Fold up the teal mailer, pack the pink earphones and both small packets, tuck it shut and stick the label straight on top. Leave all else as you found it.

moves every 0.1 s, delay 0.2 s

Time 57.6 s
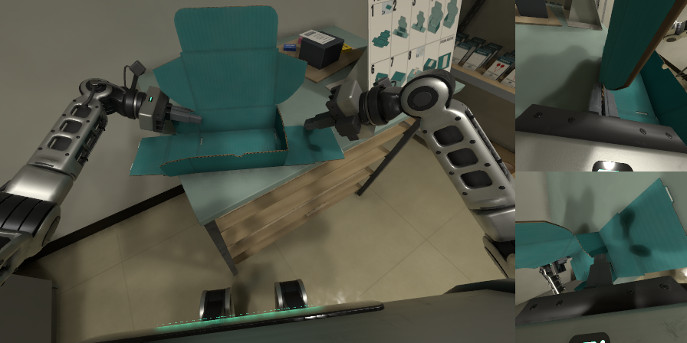C554 R531580342436564542566574488000e604578268 L465585354593535509510500400002e411572277 E494554

R506500494499500499500 L501501500
R514499486498500498500 L501500500
R523498476496500497500 L502497500501500498500
R529498469494499496500 L503493501501500496500
R531499466494499495500 L504488501501500494500
R530502468494500495500e519486469 L504485500501499492500
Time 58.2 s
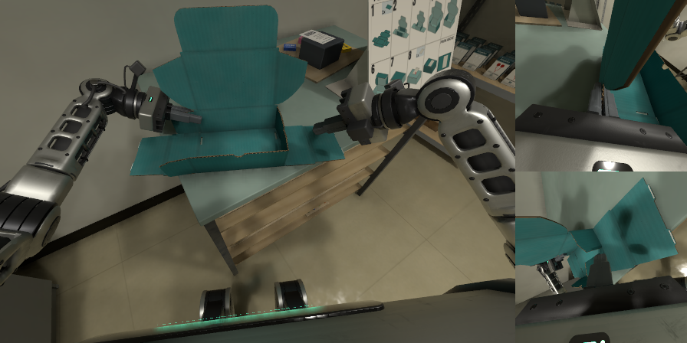C554 R537579336437567540568572486000e610575263 L465585354593534509510500400002e411572277 E494554

R521513478495500496500 L503486500501499492500
R511525489497499497500 L503489500501500494500
R505530497497499498500 L502494501
R502529502
R499520512499500499500
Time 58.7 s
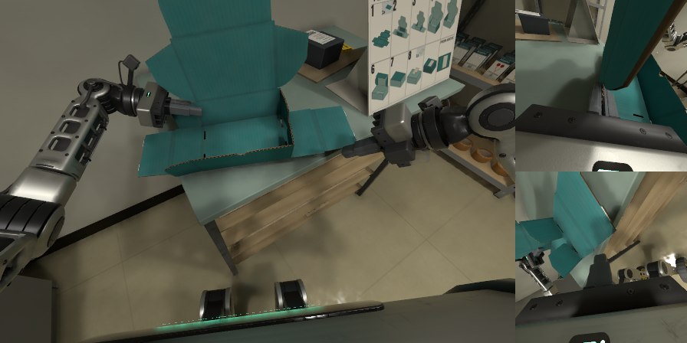C554 R549584322443575533574565481000e618570248 L467578354597523510510500401002e412573277 E494554

R496509522
R496502527
R495498526
R491489517501500499500 L500502499
R485479507503500497500 L501504498500502501500
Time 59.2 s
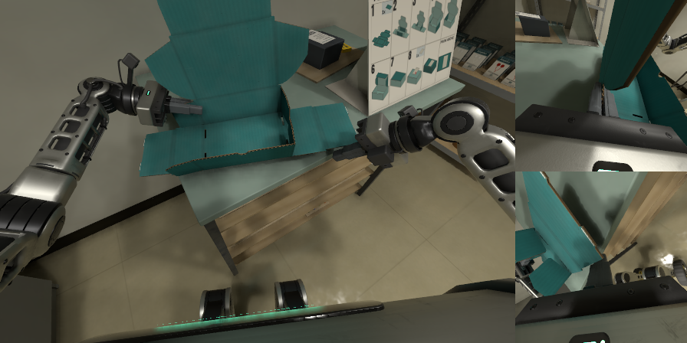C554 R549593330444577531575563479000e614573254 L467577355597523510511500401002e412573277 E494554

R477472502508499492500 L500507498500502503500
R471470502512498487514 L499511498500502505500
R472476503515498484506 L499513497499502506500
R477483503516497482496 L500511497499503506500
R480486503517497482500 L500509498499503506500
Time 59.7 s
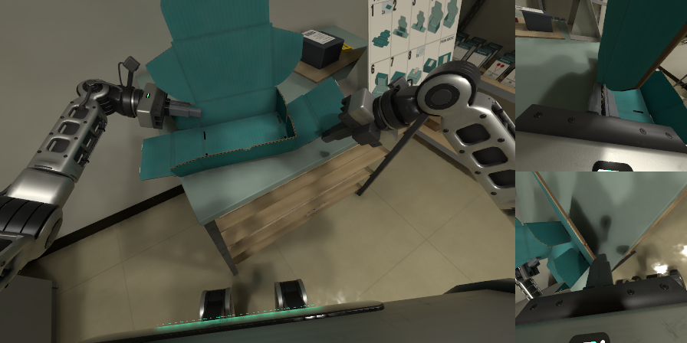C554 R539582335453579538582555487012e610572269 L466581355595528512513501401003e411573276 E494554

R482487504517497483510 L500506498500502504500
R485488505517497483500 L500505498
R487490505517498483509
R488491504516498484500 L501502498501503503500
R489490504515498486500
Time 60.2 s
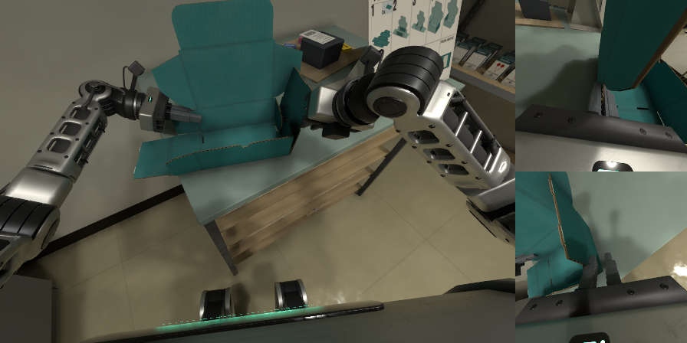C554 R529574337477576561597525505015e600571284 L465585355594533512512499401003e411573276 E494554

R488489505517499491500
R486489505520499496516
R483492503522499500500
R479499500522499503521
R477509499520498504500
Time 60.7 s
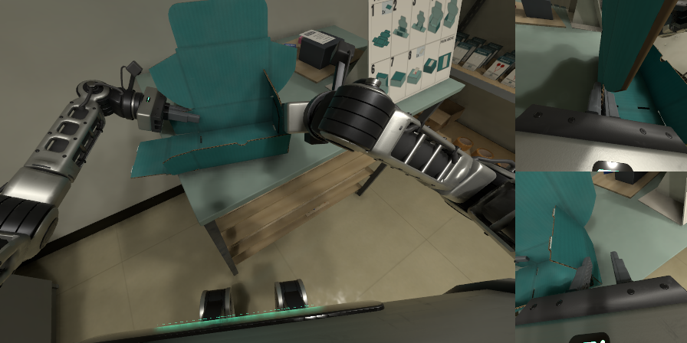C554 R524569339492556582600499510037e593570290 L463585355593534512513499401003e410572276 E494554

R482519498518499503518
R488522497517500503500e502514484
R492522497515500502494
R496517500509499500500
R498510503502499500492
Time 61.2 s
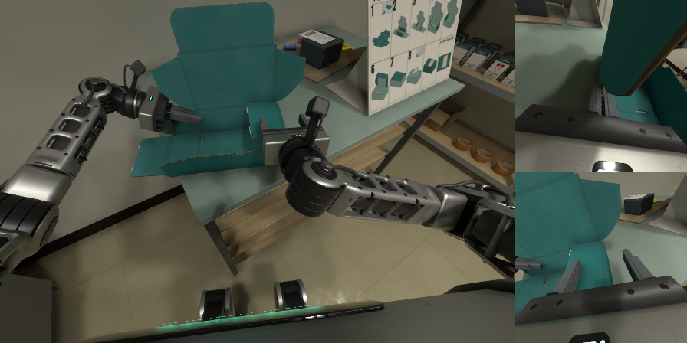C554 R515573338490522597599500510076e590578284 L465585354593537509510500401002e411572277 E494554

R499506510498500499500
R499504516496500499500
R499504518495500499500
R499504517495501499500
R499507511493501499500
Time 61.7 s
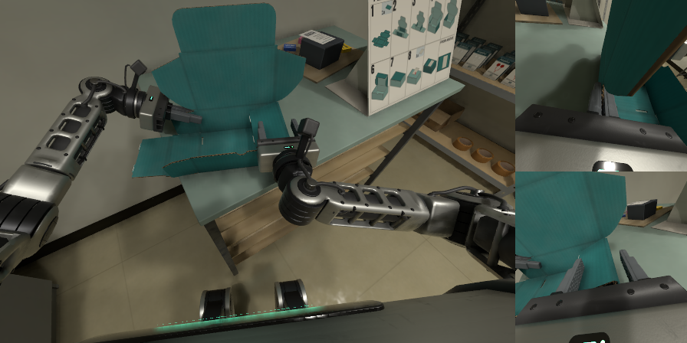C554 R513577342489515598599500511066e590579283 L465585354592537510511500401002e410572277 E494554

R498508505491500499494
R498511501487500498500e495496508
R498513499483500498490
R500514498482500498500
R502514497482500497490
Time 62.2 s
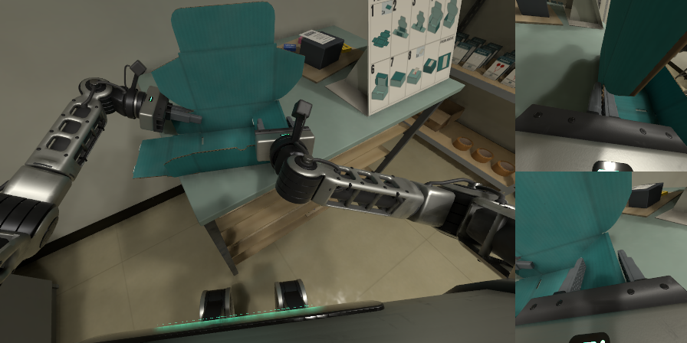C554 R512581346489530595599500511060e588578286 L465585354593536510511500401002e410572277 E494554

R505514497483501497490
R506513497484501498490
R508511496485500498490
R507510496487500498490
R507506497492501499470
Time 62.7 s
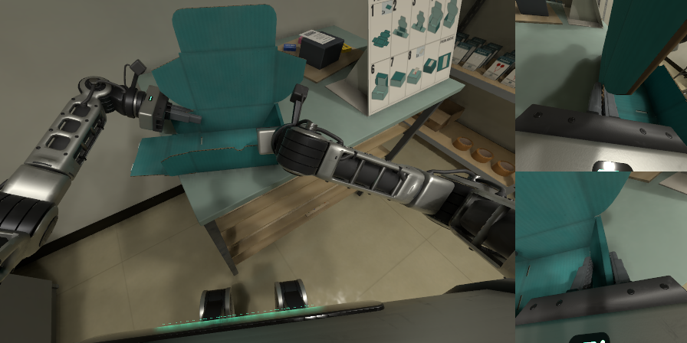C554 R513588344491559580599500511031e586576289 L465585354592537510510501401002e410572277 E494554

R507505498496501499500
R506505499
R506505500497500497500
R505505500491500496500
R502505499484500496500e492492513
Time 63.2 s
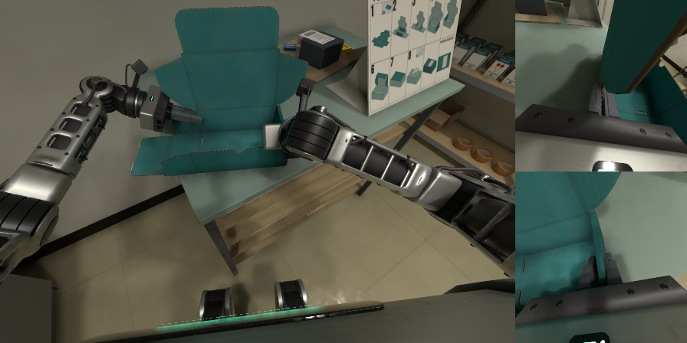C554 R516589343490568572599503511015e588575289 L466585354592537509510500400002e411572278 E494554

R502506499480500497500
R501507500480500498500
R501510500486500498509
R501512502
R500513503
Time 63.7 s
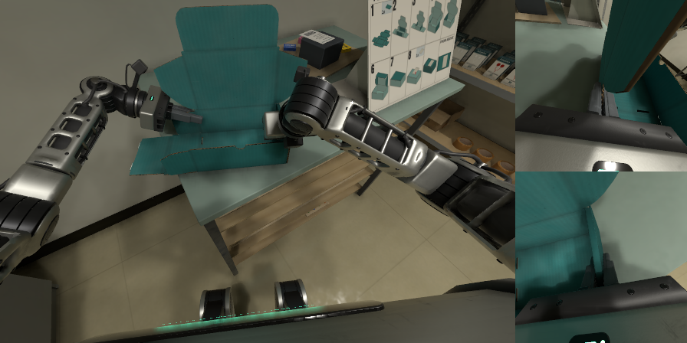C554 R517589343493583555599500512009e584572294 L466585354593537509510499401002e411572278 E494554

R500513503
R500514502
R500514502
R500513501500501500500
R500514501
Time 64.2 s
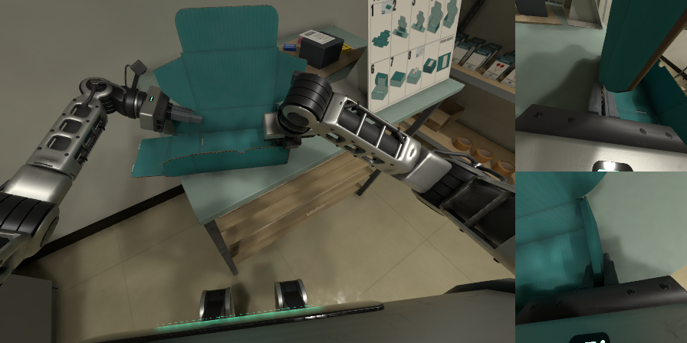C554 R517593343494586550599500512010e583573294 L466585354593536510510500401002e411572277 E494554

hold
hold
hold
R499506502501501500514
R498500502502501500495 L499501501500500499523
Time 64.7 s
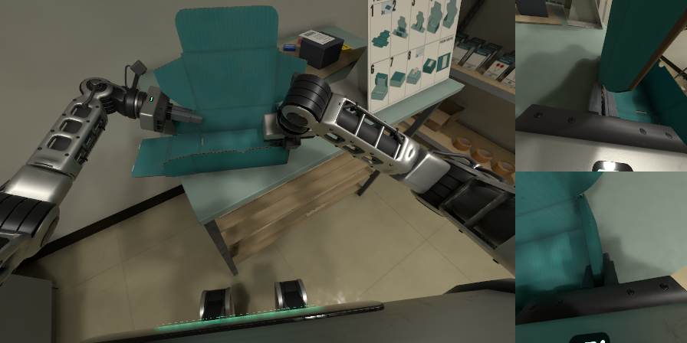C554 R517594343494587549599500512010e583573294 L466585354593536510510500401002e411572278 E494554

R498498503503501500477
hold
hold
L499499500
L491500500500500503500
